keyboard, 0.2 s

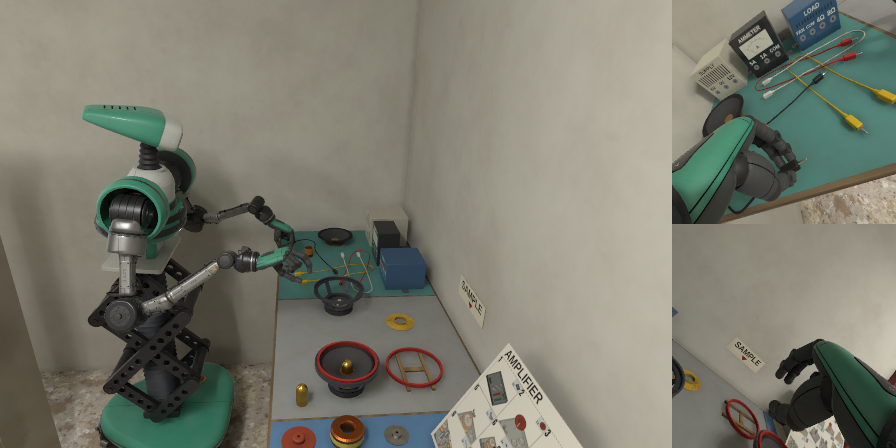R -82 649 1172, 77 63 -11, 64 -76 12, 29, tips 15 25 124, 23 68 125, 6 69 126, -10 40 66, -21 39 59. L -193 824 1696, 4 99 -10, -97 2 -24, 7, tips 14 -33 124, 24 -55 125, 5 -56 125, -10 -43 56, -22 -42 51. Base. Camera 886, 1 38 92, 100 -2 0

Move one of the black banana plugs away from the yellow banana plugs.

L> f20 s10 i2 q1 l1 x7
